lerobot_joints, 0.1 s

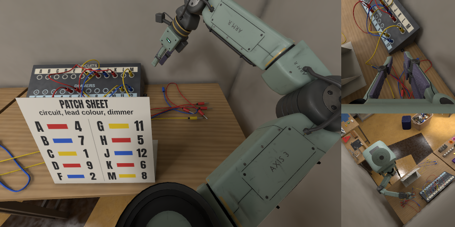R joints 64 110 -68 95 -53 74 -21, 757 31 1072, 29 53 -80, 87 -50 -1, 28. Torso joints 583. Base. Head -2 47. Camera 235 -3 1313, 68 -2 -73, -3 -100 0
{"j1.pos": 63.8, "j2.pos": 110.3, "j3.pos": -68.0, "j4.pos": 94.7, "j5.pos": -53.1, "j6.pos": 74.2, "j7.pos": -20.5, "grip.pos": 23, "t1.pos": 583.5, "forward.pos": 0.0, "left.pos": 0.0, "turn_left.pos": 0.0, "pan.pos": -1.9, "tilt.pos": 47.0}

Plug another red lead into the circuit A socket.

{"j1.pos": 62.8, "j2.pos": 110.4, "j3.pos": -68.1, "j4.pos": 89.9, "j5.pos": -54.4, "j6.pos": 86.3, "j7.pos": -15.2, "grip.pos": 23, "t1.pos": 583.3, "forward.pos": 0.2, "left.pos": 0.1, "turn_left.pos": 0.0, "pan.pos": -1.9, "tilt.pos": 47.0}
